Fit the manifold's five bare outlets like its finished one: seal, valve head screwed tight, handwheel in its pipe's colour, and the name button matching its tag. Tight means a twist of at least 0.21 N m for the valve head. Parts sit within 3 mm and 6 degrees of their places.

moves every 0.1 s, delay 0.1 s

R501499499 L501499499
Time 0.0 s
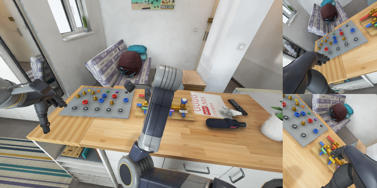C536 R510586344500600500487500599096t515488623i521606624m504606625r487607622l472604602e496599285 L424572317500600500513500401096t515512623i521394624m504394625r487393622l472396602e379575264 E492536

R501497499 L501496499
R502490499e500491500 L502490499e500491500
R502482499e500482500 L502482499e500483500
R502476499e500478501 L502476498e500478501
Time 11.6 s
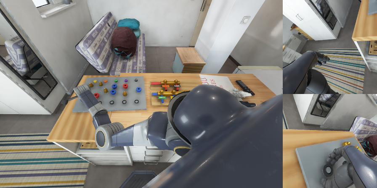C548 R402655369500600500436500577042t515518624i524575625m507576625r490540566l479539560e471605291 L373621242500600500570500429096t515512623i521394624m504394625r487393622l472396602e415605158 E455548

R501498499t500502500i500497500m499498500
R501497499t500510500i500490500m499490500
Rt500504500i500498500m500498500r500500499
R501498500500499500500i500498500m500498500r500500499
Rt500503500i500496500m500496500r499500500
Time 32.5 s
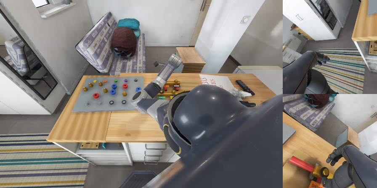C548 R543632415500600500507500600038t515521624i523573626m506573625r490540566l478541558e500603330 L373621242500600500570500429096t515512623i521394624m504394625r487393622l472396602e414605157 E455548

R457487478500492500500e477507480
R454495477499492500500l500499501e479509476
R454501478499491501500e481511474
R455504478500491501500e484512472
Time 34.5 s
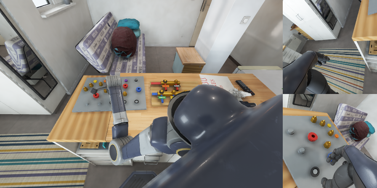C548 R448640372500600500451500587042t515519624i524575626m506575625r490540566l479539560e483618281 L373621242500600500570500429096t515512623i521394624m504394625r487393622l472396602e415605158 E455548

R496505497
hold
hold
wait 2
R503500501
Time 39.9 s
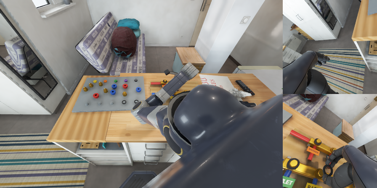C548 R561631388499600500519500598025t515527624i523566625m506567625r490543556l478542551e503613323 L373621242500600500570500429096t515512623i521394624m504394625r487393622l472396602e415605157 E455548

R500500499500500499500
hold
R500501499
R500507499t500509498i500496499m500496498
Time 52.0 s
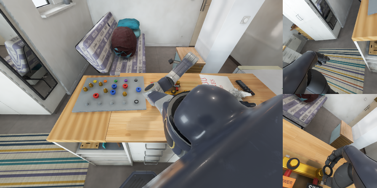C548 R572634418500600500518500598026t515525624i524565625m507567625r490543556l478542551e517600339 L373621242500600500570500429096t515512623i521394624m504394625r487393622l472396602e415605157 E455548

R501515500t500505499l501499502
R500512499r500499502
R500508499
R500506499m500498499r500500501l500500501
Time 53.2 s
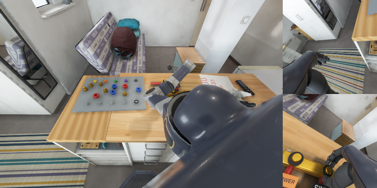C548 R572644418500600500518500598027t515525624i524565625m506567625r490542560l478540554e518603337 L373621242500600500570500429096t515512623i521394624m504394625r487393622l472396602e415605157 E455548

Rt500502500i500499500m500499500
Rt500499500i500499500m500499500
Rt500498500i500502500m500502500
Rt500497500i500503500m500503500
Rt500497500i500505500m500505500
Rt500497500
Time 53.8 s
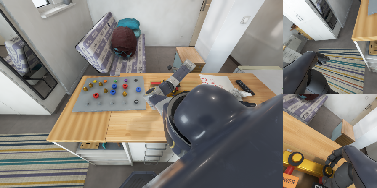C548 R572644418500600500518500598031t514522624i524568625m506569625r490542560l478540554e518603337 L373621242500600500570500429096t515512623i521394624m504394625r487393622l472396602e415605157 E455548

Rt500499500i500504500m500503500r500500502l500500502
Ri500503500l501499503
Rt501500500
R501498499r500500502l501499503
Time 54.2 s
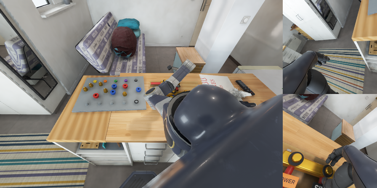C548 R572644418500600500518500598037t514520624i524572625m506573625r490542562l479539556e518603337 L373621242500600500570500429096t515512623i521394624m504394625r487393622l472396602e415605157 E455548

R501495499r500500502l500500502
R500489499r500500502
R497480497r500500502l500500501
R492471494500499500500e489492503
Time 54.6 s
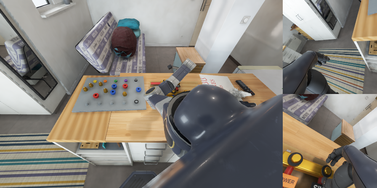C548 R571641418500600500518500598038t515520624i524573625m506573625r490542564l479539559e517602337 L373621242500600500570500429096t515512623i521394624m504394625r487393622l472396602e414605157 E455548

R481471487500497500500r500499501e482495499
R468477480500494500500r500499501e475503491
R459487475499493500500t500498500i499502500m501503500
R455496473499493500500
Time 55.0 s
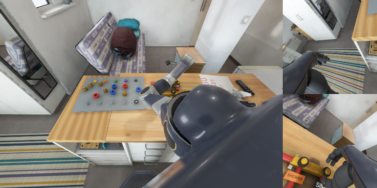C548 R561630412500600501512499599038t515520624i524573625m506573625r490541565l479539559e507603333 L373621242500600500570500429096t515512623i521394624m504394625r487393622l472396602e414605157 E455548

R455502472499492500500i500502500
R455506472500492501500
R455507472500492501500e477517467
R456506472499492500500e480515466
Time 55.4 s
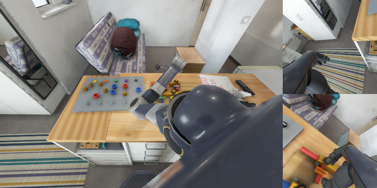C548 R541631400500600501501499600042t515519624i524575625m507576625r490541566l479539559e496611320 L373621242500600500570500429096t515512623i521394624m504394625r487393622l472396602e415605157 E455548

R455506472499492500500e484515464
R455507473499493501500
R456507473499493501500
R456506473499492501500
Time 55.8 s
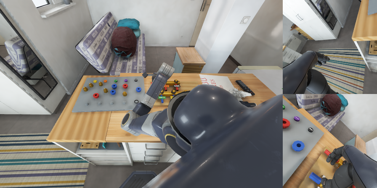C548 R520634388500600500489500599042t515519624i524575625m507576625r490541566l479539559e491618303 L373621242500600500570500429096t515512623i521394624m504394625r487393622l472396602e415605158 E455548

R457506474500492501500
R459507475500493500500e500510464
R463508478499494500500
R469509481499496500500
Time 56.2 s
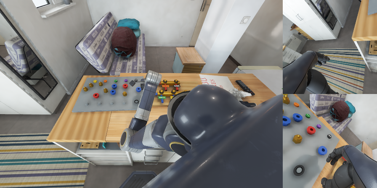C548 R501637377500600500478500598042t515519624i524575625m507576625r490541566l479539559e491624287 L373621242500600500570500429096t515512623i521394624m504394625r487393622l472396602e415605158 E455548

R478509486
R486510491500499501500
R493508495
R498504498
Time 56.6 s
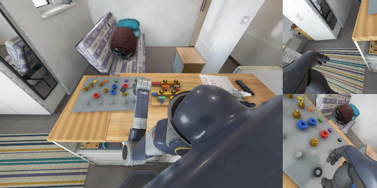C548 R492641372500600500475500597042t515519624i524575625m507576625r490541566l479539559e495626280 L373621242500600500570500429096t515512623i521394624m504394625r487393622l472396602e415605158 E455548

hold
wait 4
R502500500
hold
hold
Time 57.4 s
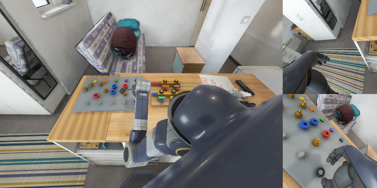C548 R492642372500600500475500597042t515519624i524575625m507576625r490541566l479539559e495627280 L373621242500600500570500429096t515512623i521394624m504394625r487393622l472396602e415605158 E455548

hold
R501507501
R501515503
R501519503
R502519501
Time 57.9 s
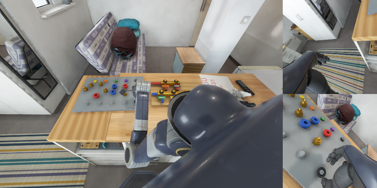C548 R491646372500600500475500597042t515519624i524575625m507576625r490541566l479539559e498628278 L373621242500600500570500429096t515512623i521394624m504394625r487393622l472396602e415605158 E455548

R501516500
R501513500t500504500i500496500m500495500e504502495
R501510500t500505500i500495500m500490500
R501507499i500495500m500495500
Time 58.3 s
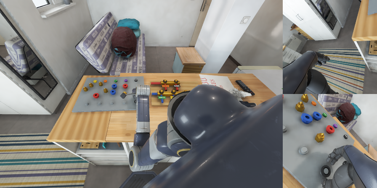C548 R491653373500600500475500597038t515520624i524573625m507573625r490541566l479539559e501629276 L373621242500600500570500429096t515512623i521394624m504394625r487393622l472396602e415605158 E455548

Rt500504500i500495500m500494500
R501500500500499500500t500503500i500495500
Rt500503500
R501500500500501500500t500501500i499500500
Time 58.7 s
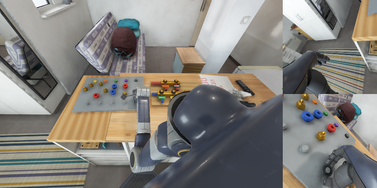C548 R491654373500600500474500597028t515524624i524567625m507567626r490541566l479539559e501629276 L373621242500600500570500429096t515512623i521394624m504394625r487393622l472396602e415605158 E455548

Rt500505499i499499499m499497498r500500499l500501499
Rt500508498i499497499m499496498r500500497l501500497
hold
Rt500508498i500496499m500496499r500500497l501501497
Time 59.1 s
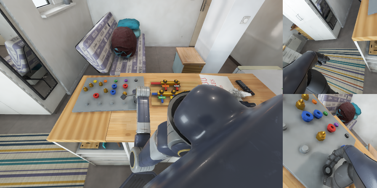C548 R491654373500600500475500597026t515525624i523567625m506566625r490541564l479539557e501629276 L373621242500600500570500429096t515512623i521394624m504394625r487393622l472396602e415605158 E455548

R501498499m500495499r500500497l501501497
R501493499
R502486500r500500497l500500498
R509478502t501508499l500500498
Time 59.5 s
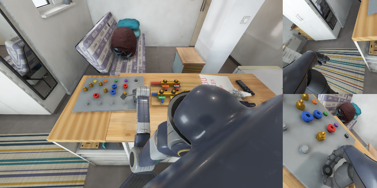C548 R491652373500600500475500597025t515525624i524566625m506565625r490540560l479540554e500629277 L373621242500600500570500429096t515512623i521394624m504394625r487393622l472396602e415605158 E455548

R518472503500502500500i499496499r500501497l500500498
R532474505500506500500t501509498l500501498
R544479507500508500500
R550484508500510500500r499501499e491492525
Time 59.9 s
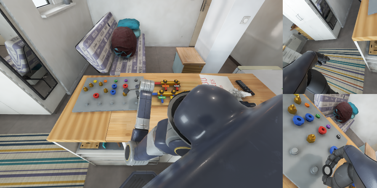C548 R502641375500600500481500598025t515526624i523566625m506565625r491541557l479540552e495626285 L373621242500600500570500429096t515512623i521394624m504394625r487393622l472396602e415605158 E455548

R551488508500511500500t500509498i500495499r499501499l500501499e493491527
R552491508500511500500e497492529
R552492508500511500500
R552492509500511500500t500510498m500495498r500501499
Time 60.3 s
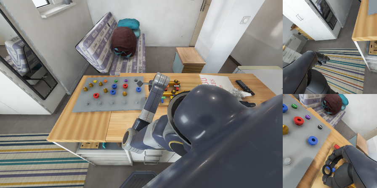C548 R524636378500600500498500600025t515526624i524566625m506565625r490542556l478542551e493622298 L373621242500600500570500429096t515512623i521394624m504394625r487393622l472396602e415605158 E455548

R552491509500510500500
R552491508500510499500t501510498
R552492508500511499500
R552492508500511500500e514485534
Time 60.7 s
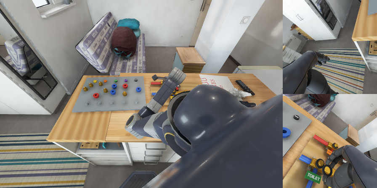C548 R547632382500600500514500599025t515526624i524566625m506565625r490543556l478542551e498617313 L373621242500600500570500429096t515512623i521394624m504394625r487393622l472396602e415605157 E455548

R551491508500511500500e516483533
R549492508501510499500e519485529
R547495507501510499500
R541498506500507500500
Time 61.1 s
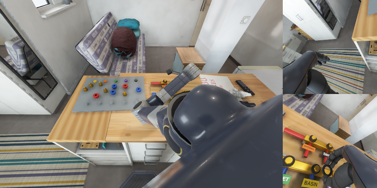C548 R569629386500600500529500596025t515526624i524566625m506565625r490543556l478542551e507610327 L373621242500600500570500429096t515512623i521394624m504394625r487393622l472396602e415605157 E455548

R533501505500504500500
R523505503
R513508501501501499500
R506505500
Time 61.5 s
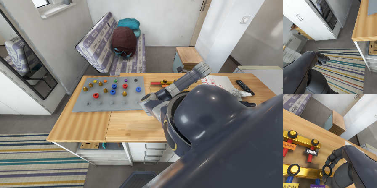C548 R582631388499600500535501594025t515526624i524566625m506565625r490543556l478542551e513609331 L373621242500600500570500429096t515512623i521394624m504394625r487393622l472396602e414605157 E455548

hold
R501500499
hold
R501501499
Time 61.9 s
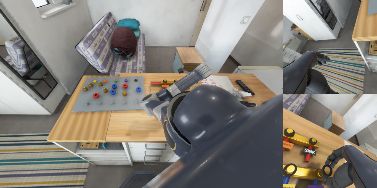C548 R583632388500600500535500594025t515526624i524566625m506565625r490543556l478542551e514609331 L373621242500600500570500429096t515512623i521394624m504394625r487393622l472396602e415605157 E455548

R501507499t501508498i499496499m500496499
R501513499t501507499m500497499
R501516499t501506499i499497500
R501516499r500500501l500500501
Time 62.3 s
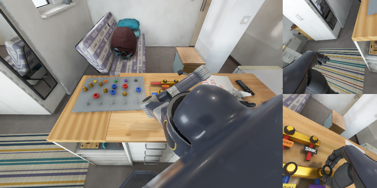C548 R583637388500600500535500594026t515525624i523566625m506565625r490543556l478542551e514611329 L373621242500600500570500429096t515512623i521394624m504394625r487393622l472396602e414605157 E455548

R501513498
R500508499t500506499
R500506499m500498499r500500501l501499501
R500505499t500505499
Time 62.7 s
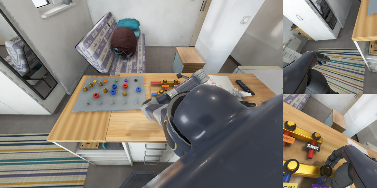C548 R583641388500600500535500594026t515525624i523566626m506565625r490543557l478541552e514613327 L373621242500600500570500429096t515512623i521394624m504394625r487393622l472396602e414605157 E455548

R501504499i500498499
R501504499r500499501l500500501
R501504499
R500504499
